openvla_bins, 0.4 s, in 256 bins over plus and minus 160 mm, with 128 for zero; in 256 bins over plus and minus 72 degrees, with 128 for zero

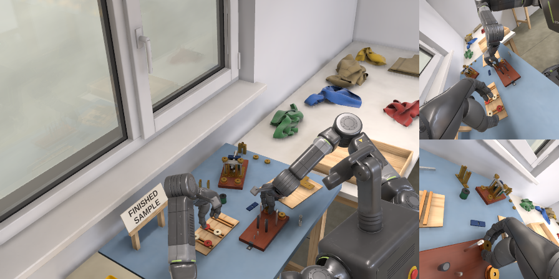R 215 252 1681, 3 84 55, -24 -52 82, 17, tips 15 30 124, 23 63 125, 6 62 125, -10 40 58, -21 40 52. L -2 246 1417, 4 84 54, -55 47 -69, 39, tips 15 -20 125, 24 -74 125, 7 -74 126, -10 -40 66, -22 -39 59. Base. Camera 1167, -4 -84 -54

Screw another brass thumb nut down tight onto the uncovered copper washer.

128 128 129 130 167 154 51 126 115 131 129 133 129 128 133 129 128 128 128 128 128 128 128 128 129 128 128 128 104 128 128 128 128 128 128 128 128 128 128 128 128 128 128 128 128 128 128
